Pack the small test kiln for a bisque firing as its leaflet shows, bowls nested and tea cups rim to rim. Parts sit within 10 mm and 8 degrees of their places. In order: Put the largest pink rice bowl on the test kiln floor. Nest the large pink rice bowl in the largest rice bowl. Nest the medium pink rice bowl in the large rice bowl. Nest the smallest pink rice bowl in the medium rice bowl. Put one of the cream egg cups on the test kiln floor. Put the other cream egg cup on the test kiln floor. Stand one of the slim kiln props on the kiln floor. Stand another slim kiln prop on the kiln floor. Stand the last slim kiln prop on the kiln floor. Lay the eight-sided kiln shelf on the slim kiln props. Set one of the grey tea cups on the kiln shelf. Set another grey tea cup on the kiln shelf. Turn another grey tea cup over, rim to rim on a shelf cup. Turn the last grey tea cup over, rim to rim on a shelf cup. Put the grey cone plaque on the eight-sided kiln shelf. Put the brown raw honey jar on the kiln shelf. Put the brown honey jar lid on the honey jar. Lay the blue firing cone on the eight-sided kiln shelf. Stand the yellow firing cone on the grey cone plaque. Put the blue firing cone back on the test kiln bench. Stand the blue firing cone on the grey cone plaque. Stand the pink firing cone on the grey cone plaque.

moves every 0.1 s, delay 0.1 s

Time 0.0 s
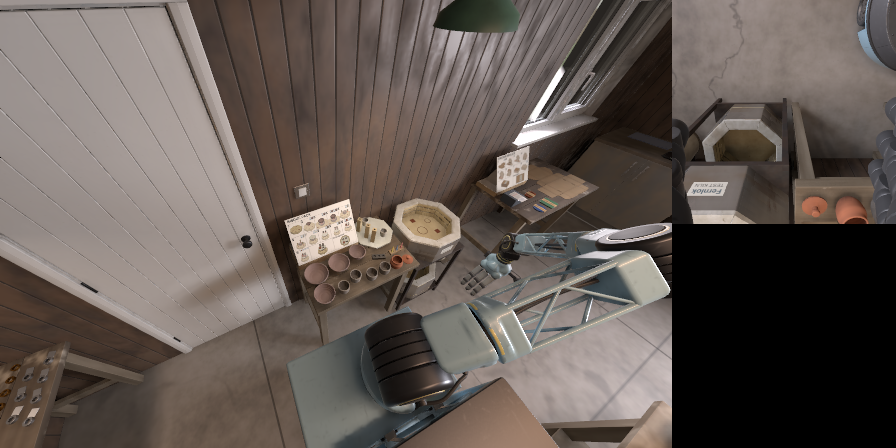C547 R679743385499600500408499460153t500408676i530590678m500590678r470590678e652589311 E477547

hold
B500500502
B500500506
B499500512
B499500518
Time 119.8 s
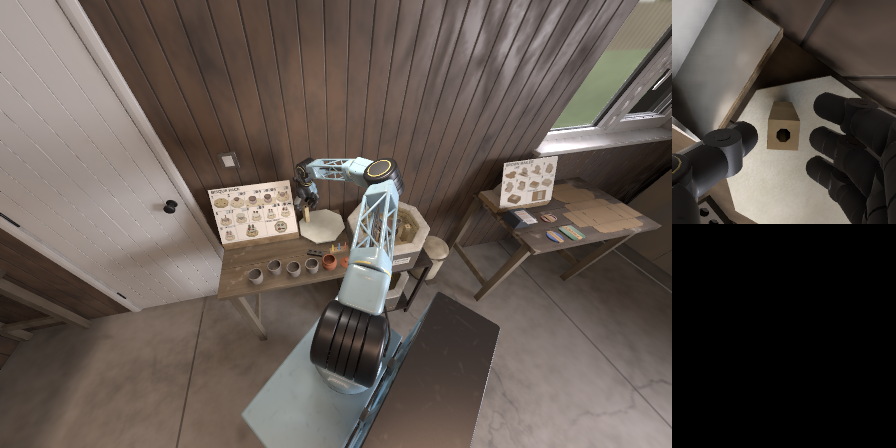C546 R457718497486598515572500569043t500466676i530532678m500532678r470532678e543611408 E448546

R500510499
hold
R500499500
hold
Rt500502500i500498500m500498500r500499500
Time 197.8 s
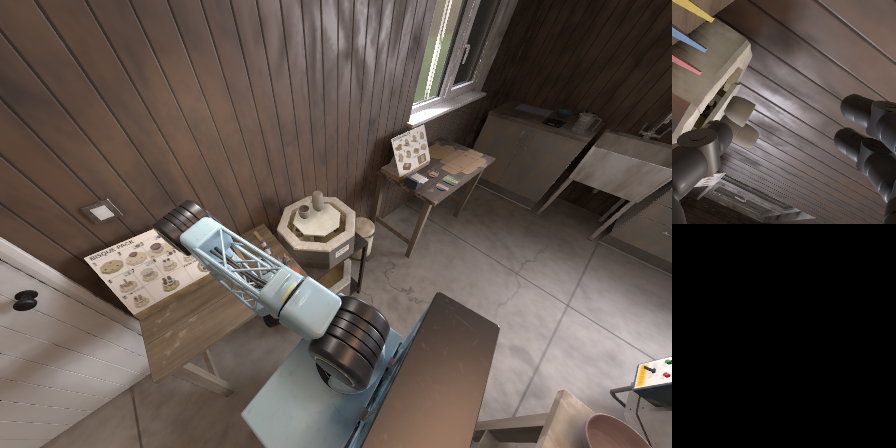C546 R433717405482500598446416491086t500445676i530554678m500553678r470623658e402610350 E448546

R485507469503504481500e486506472
R485508469503503481500e486505472
R485508469502503480500e488505473
R484507468502503480500
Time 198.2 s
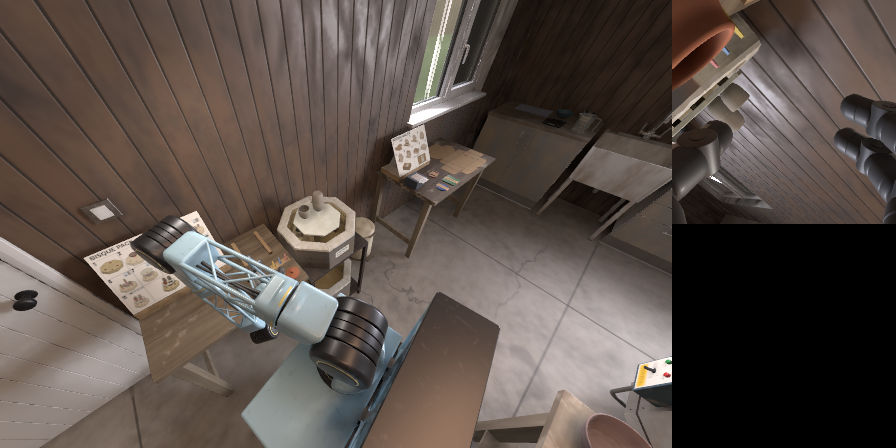C546 R427720392488500599425435491086t500445676i530554678m500553678r470623658e396612338 E448546

R485507469502504481500
R485508469502504481500e487505462
R485508469502503481500e485503452
R484508468501503480500e488503455
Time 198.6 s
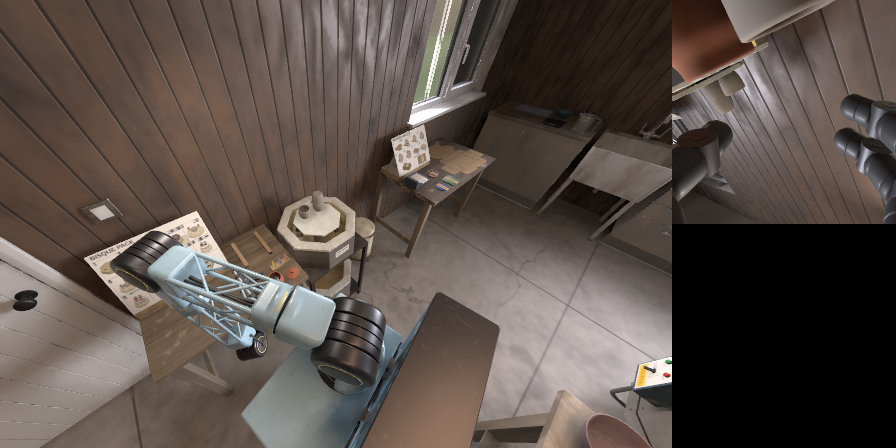C546 R421723379493500600409458493086t500445676i530554678m500553678r470623658e391614325 E448546

R484508468501503481500e493504470
R486511470501504481500e495507479
R487521473500503482500
R488530476500502485500
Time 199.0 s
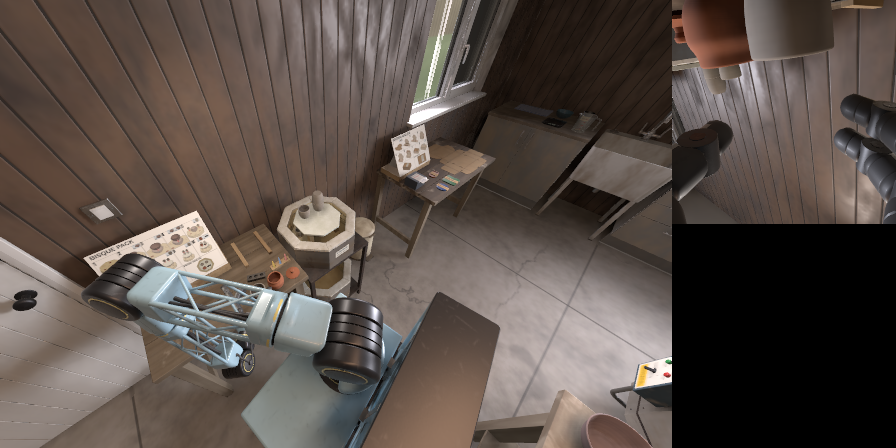C546 R415727366497500600401485497086t500445676i530554678m500553678r470623658e387616311 E448546

R493533485500501491500
R497528494500501496500
R499516499
hold
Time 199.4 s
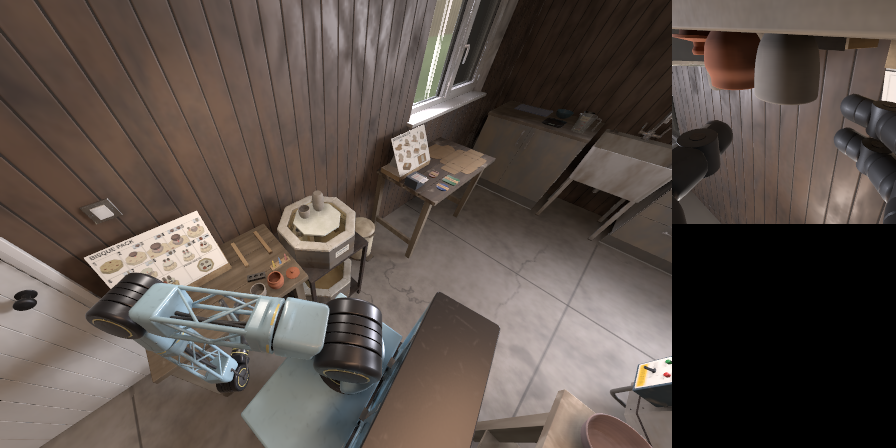C546 R412737359499500600400500499086t500445676i530554678m500553678r470623658e386627306 E448546

hold
hold
hold
hold
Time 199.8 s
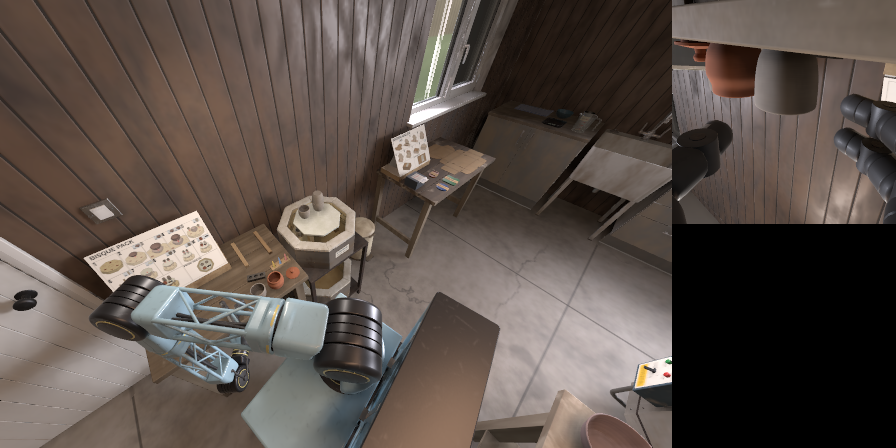C546 R412740359500500600400500500086t500445676i530554678m500553678r470623658e386628306 E448546

R501500501
hold
hold
hold
R499505510
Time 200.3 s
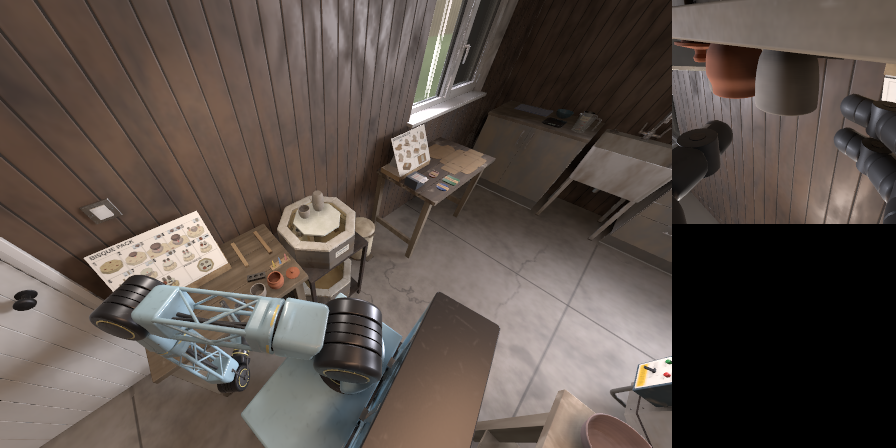C546 R412740359500500600400500500086t500445676i530554678m500553678r470623658e386628306 E448546

R499510521
R499512531
R500511533
R500508528
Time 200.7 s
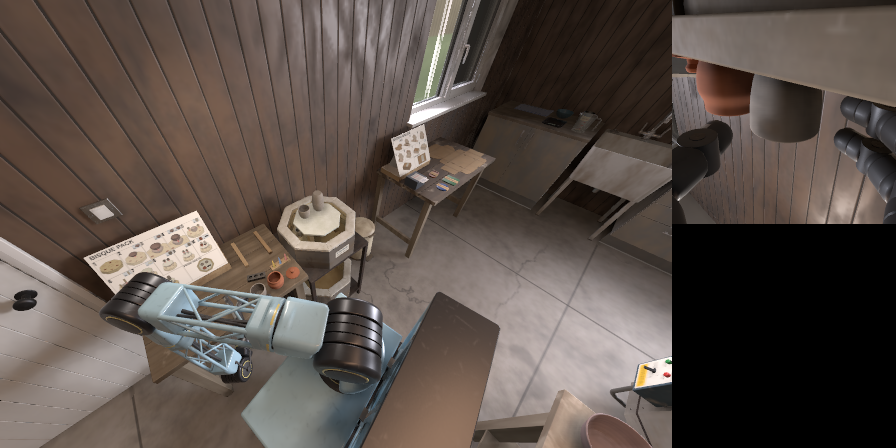C546 R412743366500500600400500500086t500445676i530554678m500553678r470623658e386631309 E448546

R500505520
R500502510
hold
hold
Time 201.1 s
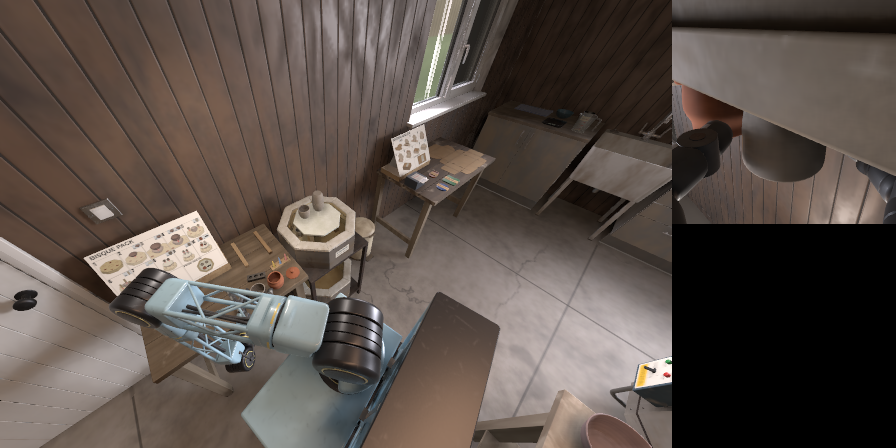C546 R411746375500500600400500500086t500445676i530554678m500553678r470623658e387633314 E448546

R500500500
Rt500502500i500498500m500499500
Rt500505500i500494500m500495500
Rt500509500i500491500m500492500
Rt500511500i500489500m500489500
Rt500512500i500489500m500488500
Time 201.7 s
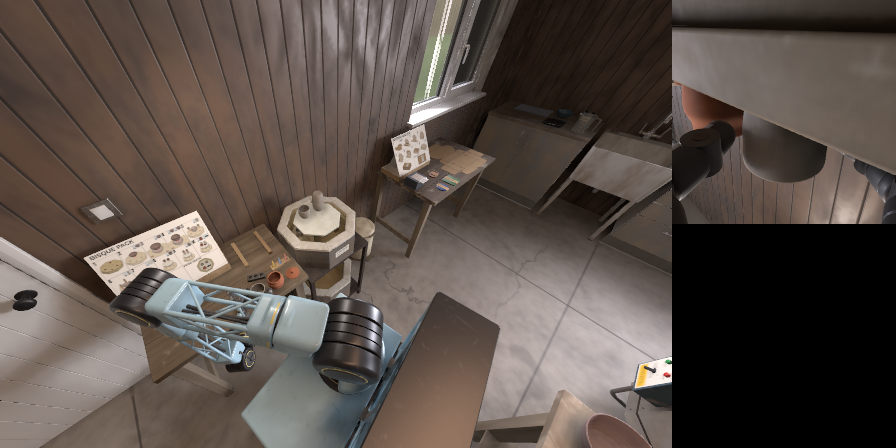C546 R411746375500500600400500500078t500448676i530549678m500549678r470623658e387633314 E448546

Rt500501500i500499501m500499500
Rt500503499i500498500m500498499r500499500
Rt500505499i500498500m500496499r500495504
Rt500507499i500496499m500494499r500492507
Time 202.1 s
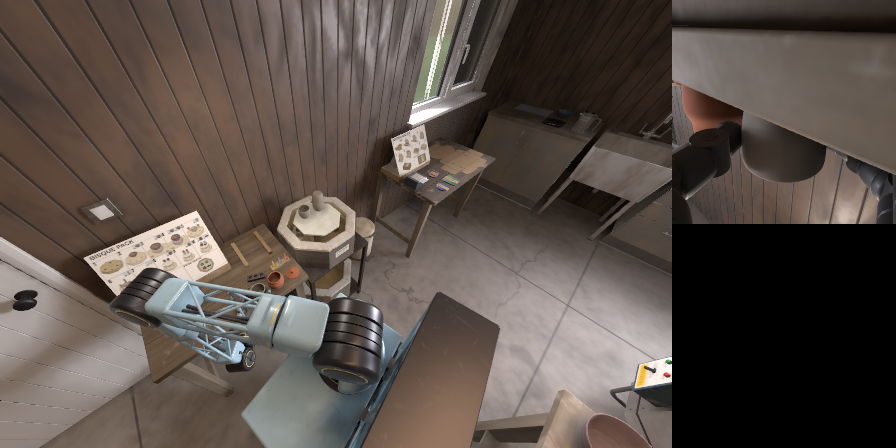C546 R411746375500500600400500500066t500454676i530542678m500544678r470623659e387633314 E448546

Rt500508499i500494499m500492499r500493506
R500498500t500508499m500491499r500494504
R500491500r500495504
R500481501500500501500t500508499i500496500m500491499r500497502
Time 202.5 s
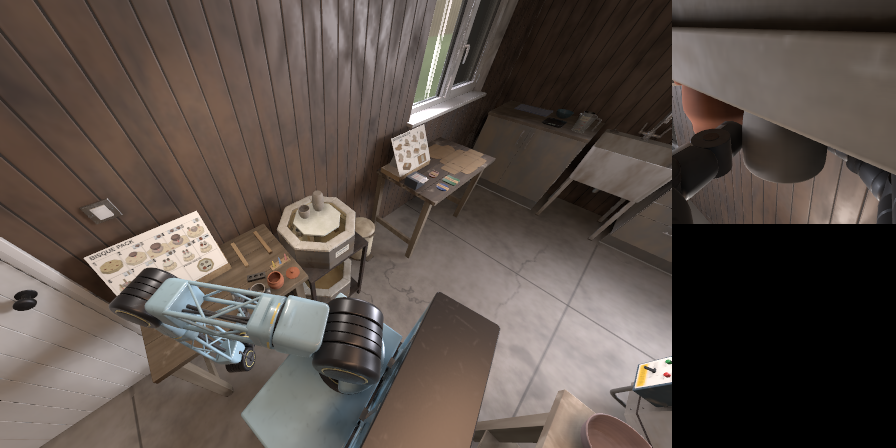C546 R411746375500500600400500500063t500457676i530539678m500543678r470612668e387632314 E448546

R501467503500501503500
R503456507500502505500e504456510
R504449513501503510500r500499501e507448515
R506449519501504514500
